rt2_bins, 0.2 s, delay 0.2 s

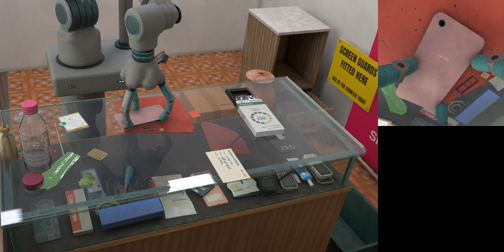R 462 111 28, -1 0 -100, 99 14 -1, 90, tips 0 -48 179, 50 30 179, -50 30 179. Camera 1498 -181 734, -76 32 -57, 35 94 7

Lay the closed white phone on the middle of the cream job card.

0 128 128 122 127 129 128 151 128 127 128 128 129 128 128 128 128
